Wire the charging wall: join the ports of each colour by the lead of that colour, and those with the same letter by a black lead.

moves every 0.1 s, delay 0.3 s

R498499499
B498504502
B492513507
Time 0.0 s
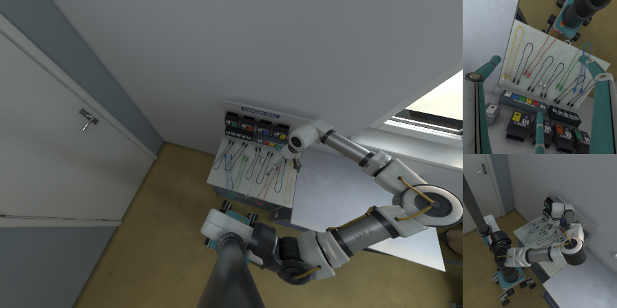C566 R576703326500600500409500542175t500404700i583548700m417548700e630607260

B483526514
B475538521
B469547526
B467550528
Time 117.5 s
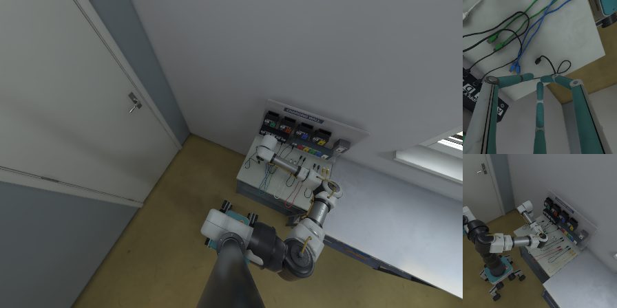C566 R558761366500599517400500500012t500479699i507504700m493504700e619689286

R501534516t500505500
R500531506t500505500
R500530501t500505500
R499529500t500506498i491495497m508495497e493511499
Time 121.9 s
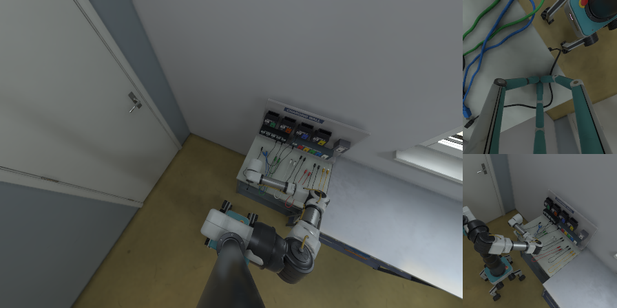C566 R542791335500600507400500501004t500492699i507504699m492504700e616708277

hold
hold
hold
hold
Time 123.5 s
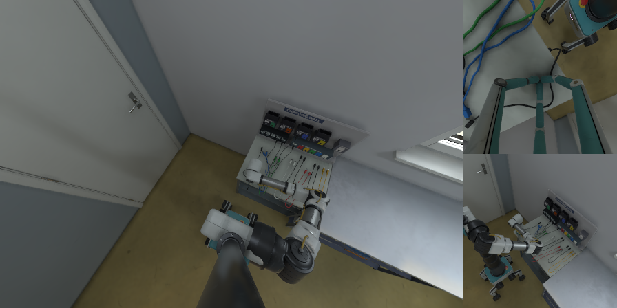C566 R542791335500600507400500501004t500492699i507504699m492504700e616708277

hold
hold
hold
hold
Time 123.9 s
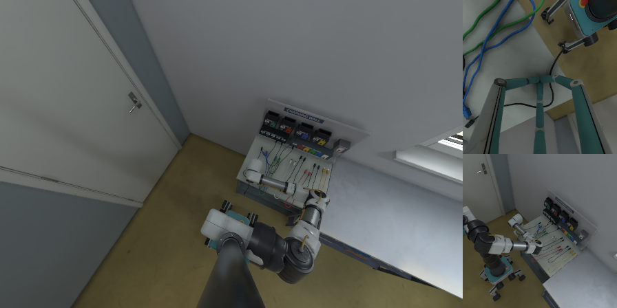C566 R542791335500600507400500501004t500492699i507504699m492504700e616708277

hold
hold
hold
hold
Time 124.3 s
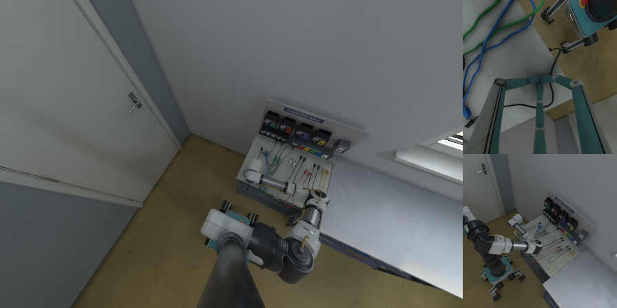C566 R542791335500600507400500501004t500492699i507504699m492504700e616708277

hold
hold
hold
hold
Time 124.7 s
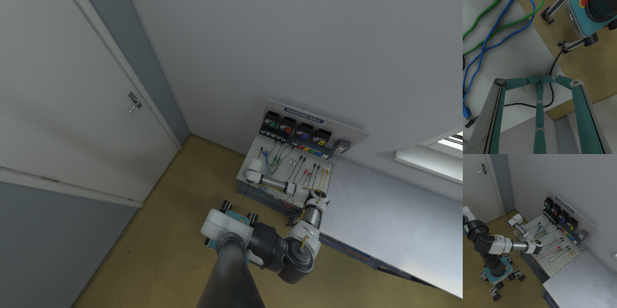C566 R542791335500600507400500501004t500492699i507504699m492504700e616708277

hold
hold
hold
hold
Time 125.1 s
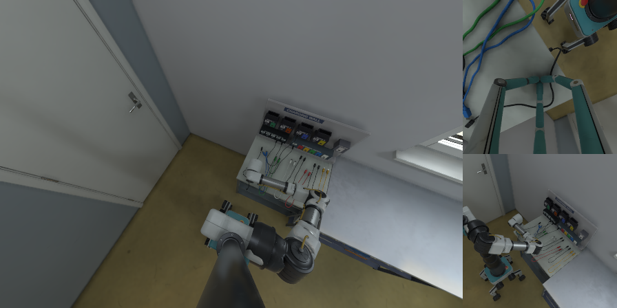C566 R542791335500600507400500501004t500492699i507504699m492504700e616708277

R499498499500499500500
R498492499500497500500
R496485498500493500500
R493484498500488500500
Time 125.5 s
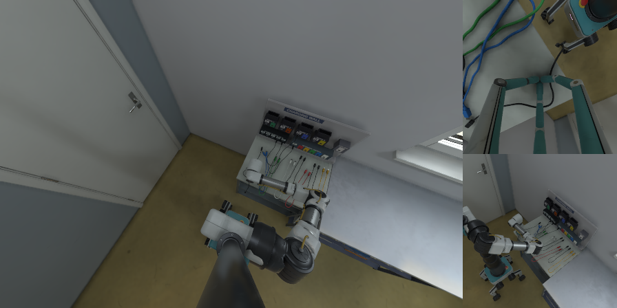C566 R542791335500600507400500501004t500492699i507504699m492504700e616708277

R491488497500485500500
R493493498500488500500
R496497498
hold
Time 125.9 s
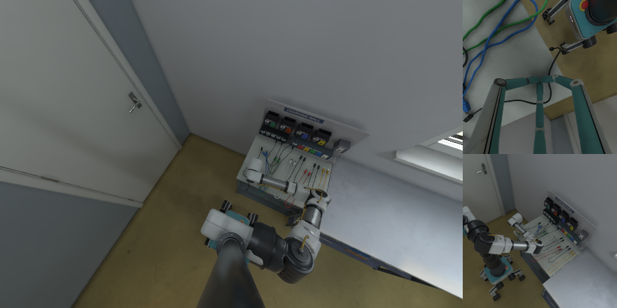C566 R541787335500600507400500494004t500492699i507504699m492504700e616706278

hold
hold
hold
hold
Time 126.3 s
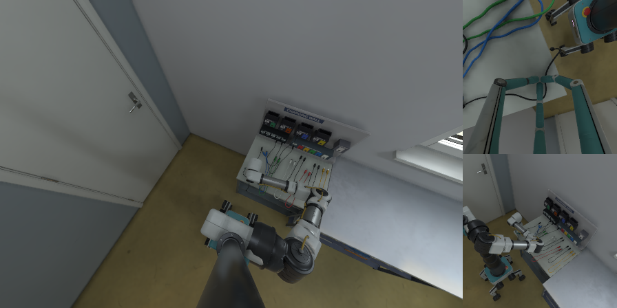C566 R540786334499600507401500483004t500492699i507504699m492504700e616704279

hold
R494504498500492500500
R491509497500486500500
R490514497500485499500
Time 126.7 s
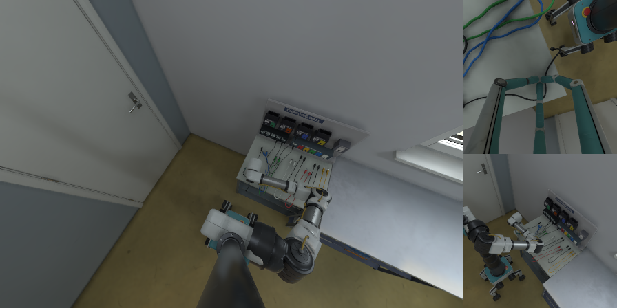C566 R540786334499600507401500483004t500492699i507504699m492504700e617704279

R493516498500490499500
R496512499
hold
Rm500501501
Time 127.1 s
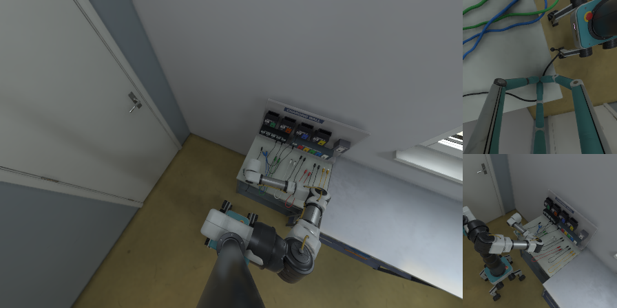C566 R538789333498600506404500472004t500492699i507504699m492504700e615705280

R500504499500500500500
hold
Rm500502501
Ri499502501m500502502
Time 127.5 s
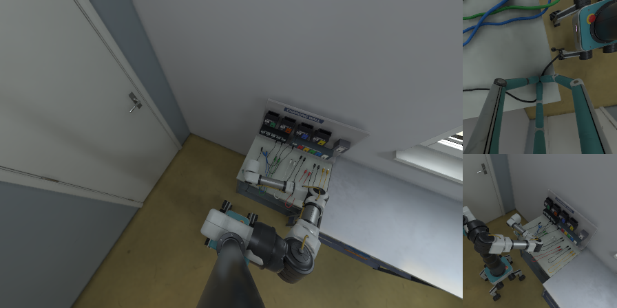C566 R537791334498600507405500468003t500492699i507503699m493503699e615705281

R500503500
R502503507m499503502
R504504514
R505504521
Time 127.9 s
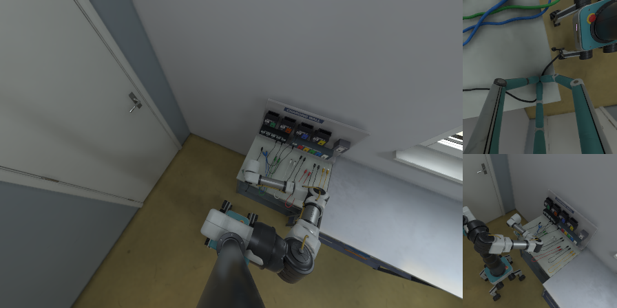C566 R537791334498600507405500468003t500492699i508503699m493503699e615705281

R506504525i496500500
R507504527i495499500m495499502
R507504527i494499500m494499502
R507504524i493498500m494498502
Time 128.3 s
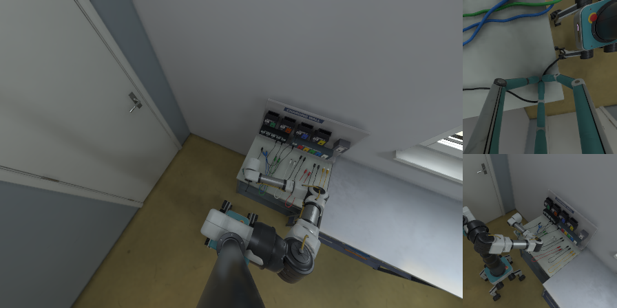C565 R538791338498600506405500468006t500492699i510506700m496506699e614704283

R506504521m494498502
R504504514i494497499m494497502
Ri494497499
Ri494497499
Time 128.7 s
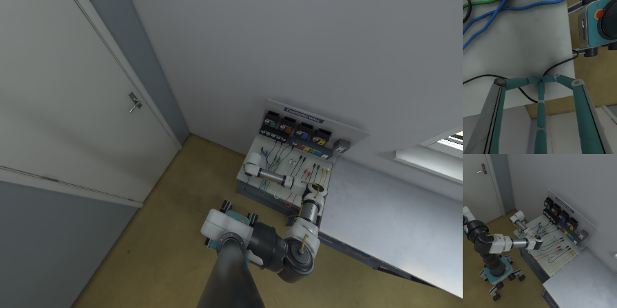C565 R540791346497600506405500468006t500492699i509506700m495506699e612703286

Ri494497499m494497501
hold
hold
Ri495498499
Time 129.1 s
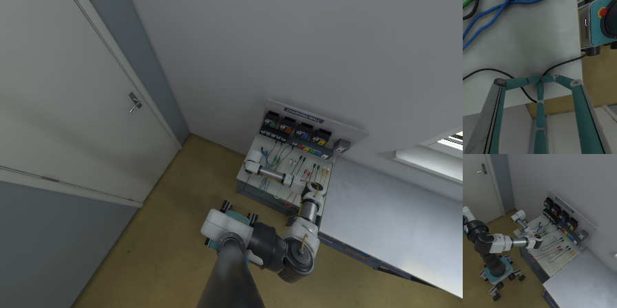C565 R540791349497600506405500468004t500492699i508505700m493505700e611702287

hold
Ri496498499m496498502
hold
R502502501
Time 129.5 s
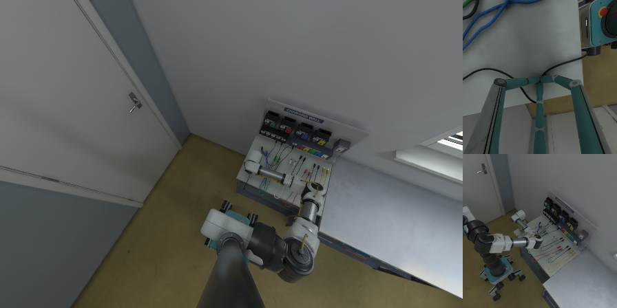C566 R541791349497600506405500468004t500492699i506504700m492504699e611702287

R502492501e504493501
R501479500i497499498e508488502
R500462497504503500500m498499501e514484499
R499453495507505501500i502501500m503501499
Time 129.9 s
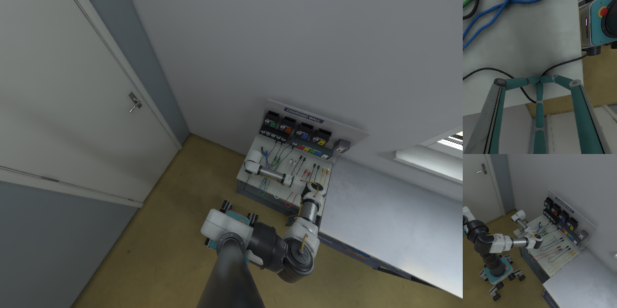C566 R541791349497600507405500468003t500492699i506503700m492504700e611702286

R509461509512508501500i503501501m504502498
R520478528515510502500i503501501
R529493543516512502500
R531498550517512503500
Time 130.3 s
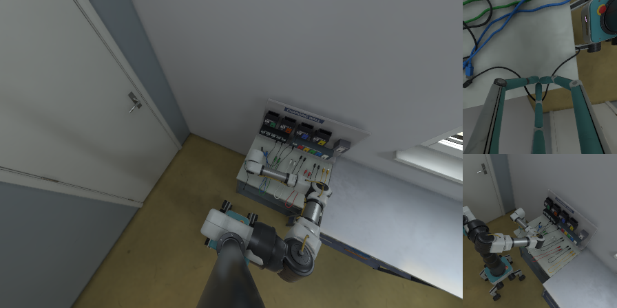C566 R542777349497599514404501472003t500492699i505504699m492504700e617697285

R532500551518512502500
R532500551518512502500
R532501551518512502500
R532502551518512502500
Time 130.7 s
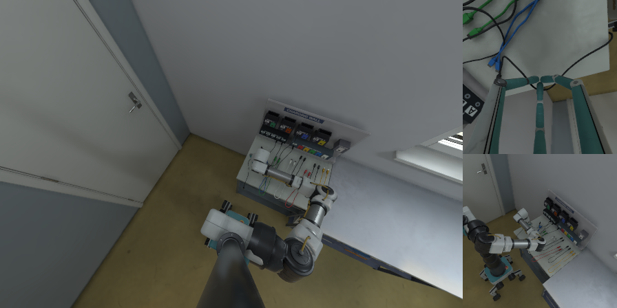C566 R552775366498594533401502487003t500492699i507504699m493504699e620699280

R529508549516511502500
R524515544513509501500
R516518535e488510504
R508518524505502500500m498499501e490507505
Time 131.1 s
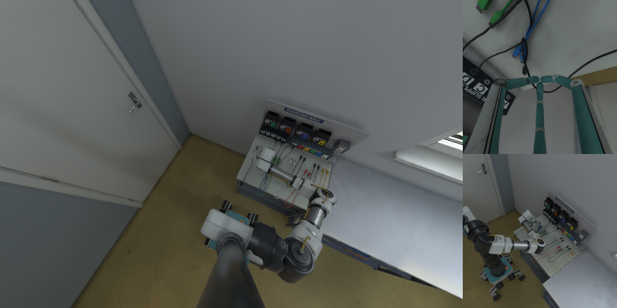C566 R563776385502586551400501501003t500492699i507504699m493504699e619703277

R503512513
Rm498499501
hold
R499499499
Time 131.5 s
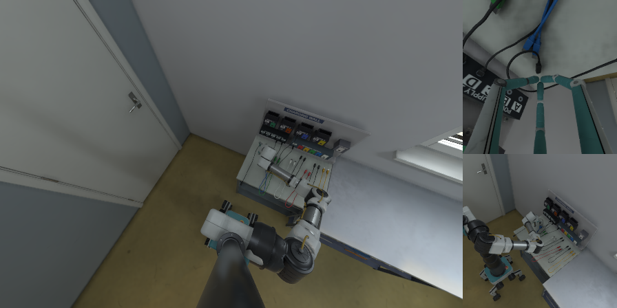C566 R568781394504582557400500506003t500492699i507504699m494505699e616705278

Rm501500500
hold
R499499499t500488500i499499500m502499499
Rt500484500m502499500
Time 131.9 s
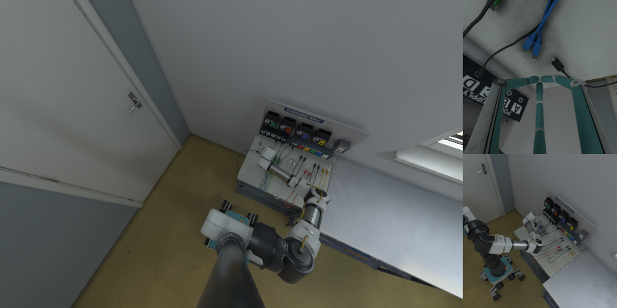C566 R568782395503582557400500506004t500492699i507504699m492504700e615706279

Rt500485500
hold
Ri499500500
hold
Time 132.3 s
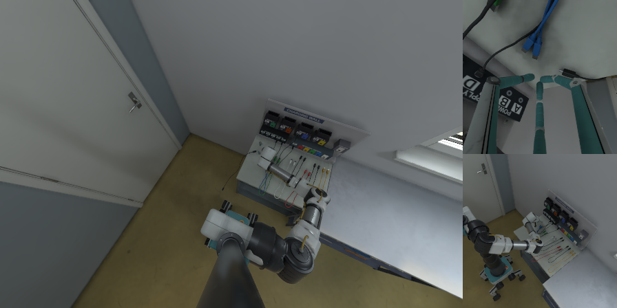C566 R568782395503582557400500506011t500478699i506503699m494503700e615706279

hold
hold
hold
hold
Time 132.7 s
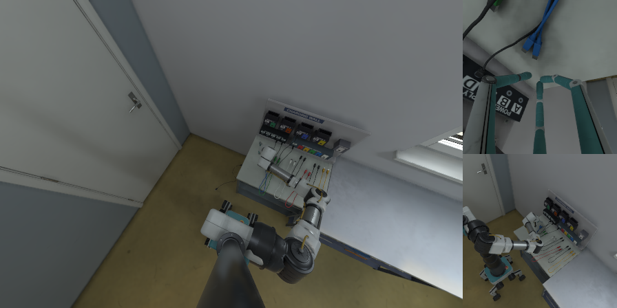C566 R568782395503582557400500506014t500473699i506503699m494503700e615706279

hold
R496487494498502500500
R493474487496504500500
R490457479494506501500
R488449472492508501500
R489447465491511502500
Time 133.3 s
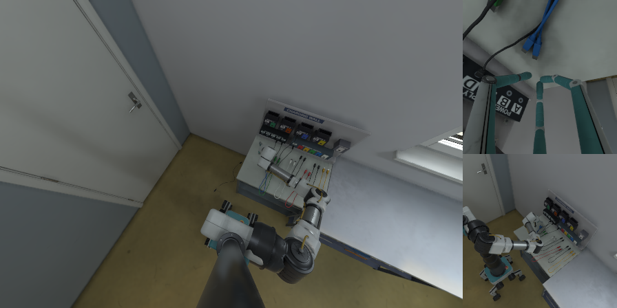C566 R568781394504582556400500507014t500473699i506503699m494503700e616705279

R492451458490514502500
R498462450490518503500
R503472445491520504500e513494489
R506481442491522505500e514498484
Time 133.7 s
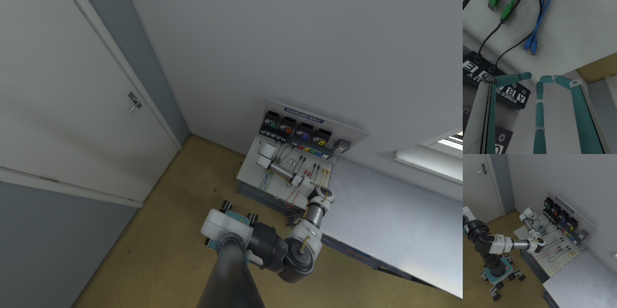C566 R565765384508587549401499517014t500473699i506503699m494503700e619699280

R508485441491523505500
R508486441491523505500
R509486441491523505500
R509486441491523504500e516495482
